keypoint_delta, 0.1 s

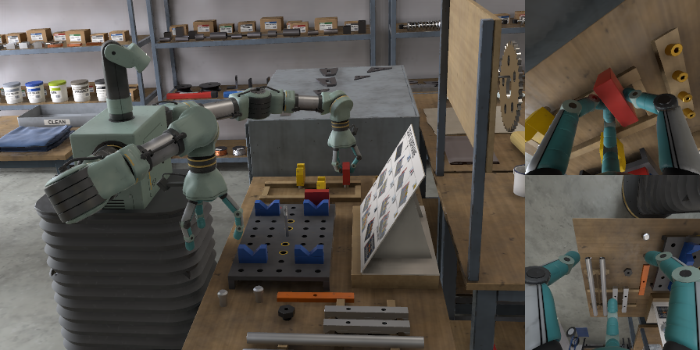R -155 606 1267, 0 100 0, 61 0 79, 104, tips 0 -60 146, 52 30 147, -52 30 147. L 232 803 2125, 5 100 0, 99 -5 -14, 16, tips 0 25 146, 4 -10 142, -7 -10 141. Base. Camera 867, -2 35 94, 100 7 0

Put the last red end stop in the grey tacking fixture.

R499500500498500496504500503t500500500i500500500m500500500 L499467499486500503515499499t500471485i488522486m511518489 B500500500
